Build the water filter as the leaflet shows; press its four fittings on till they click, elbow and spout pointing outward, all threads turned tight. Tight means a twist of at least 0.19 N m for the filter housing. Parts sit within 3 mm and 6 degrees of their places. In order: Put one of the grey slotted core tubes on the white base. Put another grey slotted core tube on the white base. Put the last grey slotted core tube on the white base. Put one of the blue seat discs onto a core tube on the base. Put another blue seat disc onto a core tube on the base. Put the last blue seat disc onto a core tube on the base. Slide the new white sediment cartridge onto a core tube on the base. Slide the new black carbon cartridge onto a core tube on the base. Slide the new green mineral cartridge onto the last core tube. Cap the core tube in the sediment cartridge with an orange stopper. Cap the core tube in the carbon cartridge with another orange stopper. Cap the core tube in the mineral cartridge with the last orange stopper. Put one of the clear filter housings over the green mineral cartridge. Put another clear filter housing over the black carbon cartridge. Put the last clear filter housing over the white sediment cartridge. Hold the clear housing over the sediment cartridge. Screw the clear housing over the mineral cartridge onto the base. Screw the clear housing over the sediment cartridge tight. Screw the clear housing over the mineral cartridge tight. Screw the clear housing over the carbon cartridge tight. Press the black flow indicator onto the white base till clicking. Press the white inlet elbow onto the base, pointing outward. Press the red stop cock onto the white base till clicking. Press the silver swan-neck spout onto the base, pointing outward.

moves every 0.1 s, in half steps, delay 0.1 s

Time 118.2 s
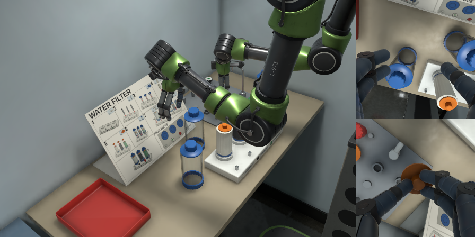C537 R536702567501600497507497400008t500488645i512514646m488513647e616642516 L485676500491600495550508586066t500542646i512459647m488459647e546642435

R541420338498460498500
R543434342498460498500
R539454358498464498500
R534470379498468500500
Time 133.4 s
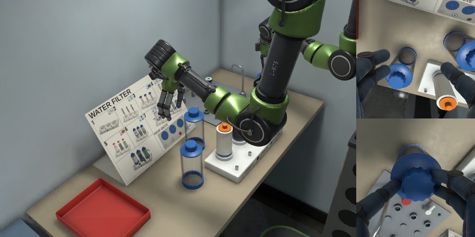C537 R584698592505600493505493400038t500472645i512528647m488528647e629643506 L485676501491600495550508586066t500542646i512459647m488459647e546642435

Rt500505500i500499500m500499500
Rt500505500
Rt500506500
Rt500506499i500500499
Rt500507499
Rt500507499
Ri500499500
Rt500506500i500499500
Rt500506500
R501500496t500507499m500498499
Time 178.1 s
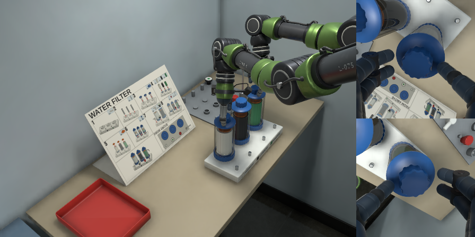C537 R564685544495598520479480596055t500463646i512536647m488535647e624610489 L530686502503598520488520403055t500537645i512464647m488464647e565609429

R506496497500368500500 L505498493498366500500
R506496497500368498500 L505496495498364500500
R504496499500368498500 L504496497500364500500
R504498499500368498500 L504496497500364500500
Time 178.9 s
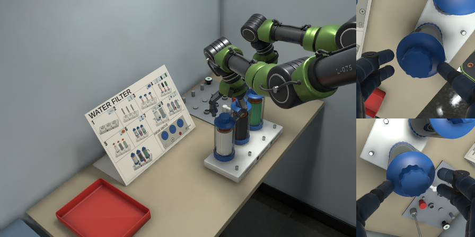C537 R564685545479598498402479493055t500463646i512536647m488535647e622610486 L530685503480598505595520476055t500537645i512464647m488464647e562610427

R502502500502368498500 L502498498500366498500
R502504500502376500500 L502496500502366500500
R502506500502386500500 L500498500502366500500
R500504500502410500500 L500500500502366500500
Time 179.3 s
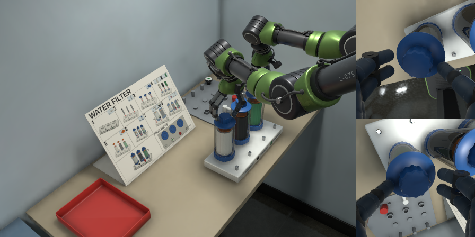C537 R564686545485598485430479432055t500463646i512536647m488535647e624615483 L530685503482598490587521545055t500537645i512464647m488464647e563615423

R502504498502434500500 L500502500502366500500
R500500498502462500500 L500504500502372500500
L500506502502382500500
L500506500502408500500
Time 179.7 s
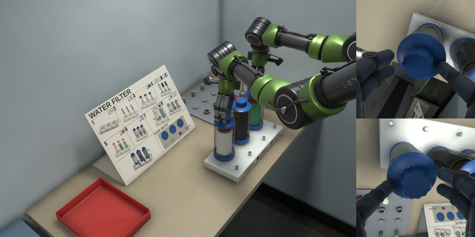C537 R564686545491598482458480412055t500463646i512536647m488535647e626617481 L530686503492598481536521591055t500537645i512464647m488464647e565619420

L500504500502434500500
L502500500502462500500
hold
L502498498500492500500
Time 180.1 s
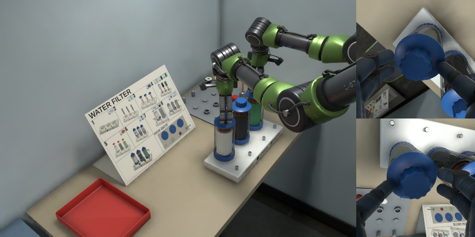C537 R564687545491598482459480411055t500463646i512536647m488535647e626618481 L530687503500598480502520598055t500537645i512464647m488464647e567620418

hold
hold
hold
R502500498t500504500i500496500m500495500 L501500496500502500500t500496500i500504500m500504500
R502500498500502500500t500505500i500495500 L501502496500504500500t500495500i500505500m500505500
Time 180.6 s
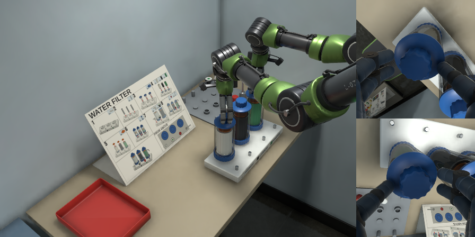C537 R564687545491598482459480411055t500463646i512536647m488535647e626618481 L530687503500598480500520598055t500537645i512464647m488465647e567620418

R504500499500506500500t500505500i500495500m500495500 L501502496500506500500i500505500m500505500
Rt500505500i500495500m500494500 L500500498500506500500t500495500i500505500m500505500
R503498496500508500500t500506500i500494500m500494500 L501500496500508500500i500505500m500505500
R503498496500508500500i500494500m500494500 L503498496500508500500t500495500i500505500m500506500
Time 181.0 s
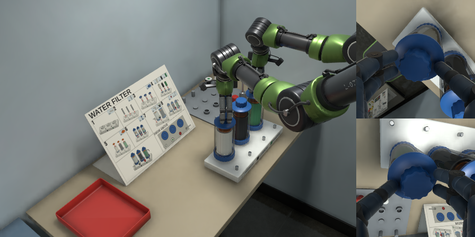C537 R565687545491598482457480412044t500469646i512530647m488529647e626617481 L530687503500598480503520598045t500532645i512470647m488470647e567620419

R501498494500508500500t500506500i500494500m500494500 L503500494500508500500t500495500i500505500m500506500
R501500494500510500500t500506500i500498500m500499500 L503500494500510500500i500505500m500506500
R503500494500524500500t500507499i500500499 L503500494500524500500t500495500i500502500m500501500
R503500494498544500500t500507499m500500499 L503500494500546500500i500500499
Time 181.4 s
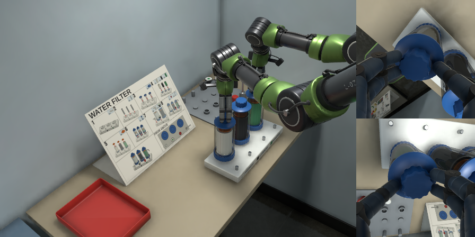C537 R565686545490598483453480414039t500470647i512526647m488526648e626617481 L530687503499598480507520598039t500531646i512475647m488475647e567620419

R503502494498574500500t500508499 L505502495498576500500
R503502492498600500500 L505502495498602500500t500494499m500500499
R503502490498618500500 L505502493498620500500
R501502490498626500500t500507499i500499500 L503502490500630500500t500497499i500500501
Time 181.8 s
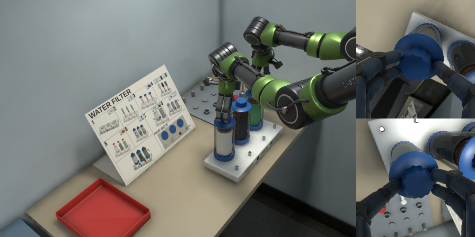C537 R565687545484598488424480439038t500472646i512528647m488528647e624615483 L531687503491598482544520587040t500530646i512473646m488474647e566619420

R501502490498630500500i500499500 L501502490500634498500t500491498i500506499m500508499
R499502490498632500500t500504499i500499500 L501502490500634498500t500483495i500512497m500514497
R497502490498632500500t500510497i500494499m500493498 L499502492498634498500t500477492i500517495m500518495
R497502492498632500500t500518494i500488497m500487497 L501502492498634498500
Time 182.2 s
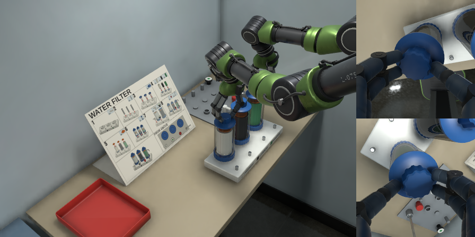C537 R565687545480598501402480501039t500472646i512528647m488527647e621610486 L531687502481598492590520538033t500526644i512475646m488477646e563615423

R497500492498632502500t500525491i500483495m500482495 L499500492498634498500t500480493i500517495m500516495
R497500494500632502500 L499500492500634498500
R497498494500632502500i500485496 L499500492500634498500
R497498496500632500500 L499500494500634500500
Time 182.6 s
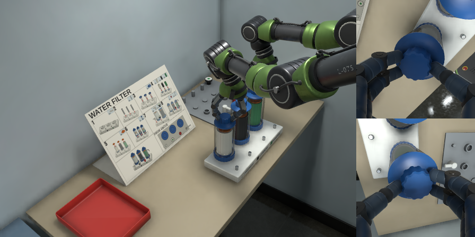C537 R565687544485598514426480564031t500476645i512525646m488525646e620607489 L531687502481598507593520469032t500525644i512476646m488478646e562610427

R497498496498632502500 L497500494498634500500
R496498497498632502500 L497500494498634500500
R496498499498634502500 L497500494498634500500
R496498499500634502500 L497500494498634500500
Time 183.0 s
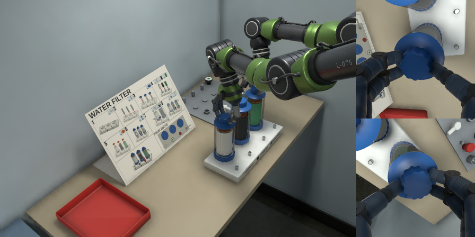C537 R564687544497598520485480597031t500476645i512525646m488525646e622608490 L530688502490598518550520416032t500525644i512476646m488478646e562606431

R498498500500634502500 L497500496500636502500
R498498500500632502500 L497500496500636502500
R498498502500632502500 L499500496500634502500
R500498502500632502500 L498500498500634502500
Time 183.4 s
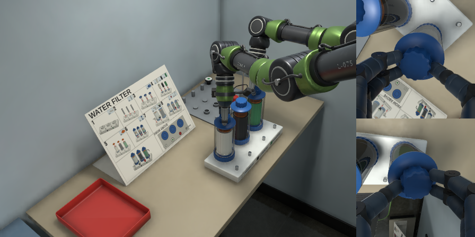C537 R564687544511598517552480583031t500476645i512525646m488525646e626613488 L530688502505598520481521404032t500525644i512475646m488477646e563607431

R500498502500632502500 L498500498500634502500
R502498502502632500500 L498500498500634502500
R504498503502632500500 L498500498500634502500
R504498503502632500500 L500498498502634502500
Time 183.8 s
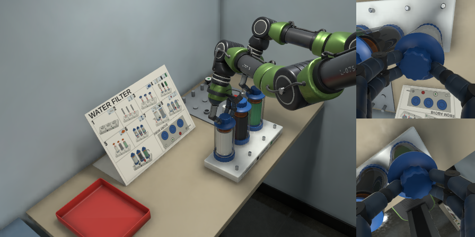C537 R563687544520598505593480530031t500476645i512525646m488524646e629617484 L530688502517598512423521440032t500525644i512475646m488477646e566612428

R504498503502628500500 L500500498502632502500
R506498503502620500500 L500498498502626502500
R506498501502598500500 L500498498502612502500
R504498501502572500500 L501498496502596502500
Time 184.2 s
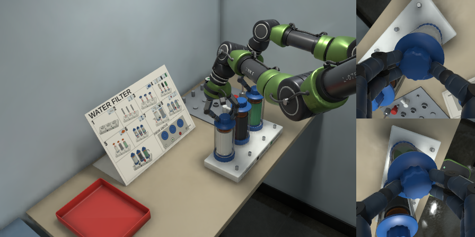C537 R564687545519598492591480465031t500476645i512524646m488524646e630620481 L530688503521598498402521503032t500525644i512475646m488477646e568617423

R504498499502544500500 L501498496502572502500
L501498496502552500500
hold
hold
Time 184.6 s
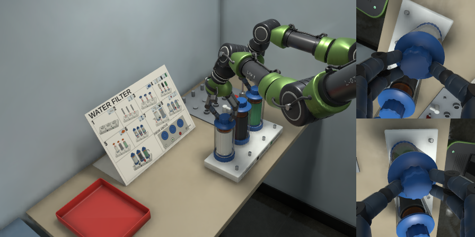C537 R564687545515598488580480443031t500476645i512524646m488524646e631621480 L530688504518598491410520539031t500525644i512475647m488479646e569619421

hold
L497500490500506500500
hold
hold
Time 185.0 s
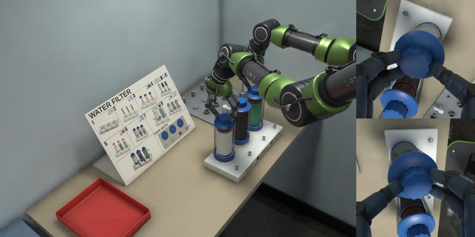C537 R564687545515598488580480443031t500476645i512525646m488524646e631621480 L530688504518598491412520542031t500525644i512475647m488479646e569619421

Lt500481494i500519494
Rt500516495i500489497m500488496
R504496497502498498500t500505499i500496499m500496499
R504494497502496498500t500499500i500501500m500501500
R504492497500494498500t500498500i500502500m500502500
R503490496500492500500t500498500i500503500m500503500
R503488496500492500500t500497500i500504500m500504500
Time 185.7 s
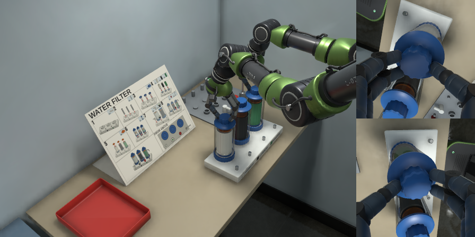C537 R564687545516598488580480444035t500473645i512526646m488526646e631621480 L530688504517598491412520542030t500525644i512475647m488479646e569619421

R501488496500488500500t500490500i500509500m500509500
R501490494502474500500t500490500m500508500
R499494494500452500500t500493500
R499496492500422500500t500498500
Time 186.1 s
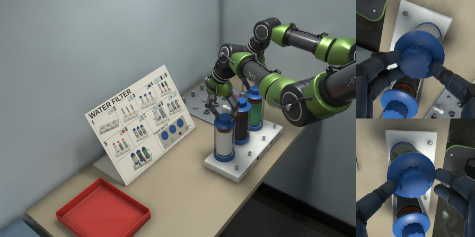C537 R564686545517598489584480450051t500465645i512533646m488533647e631621480 L530688504517598491412520542031t500525644i512475647m488479646e569619421

R499498492500396500500
R499496492502380500500
R499496492502370502500
R499496492500368502500
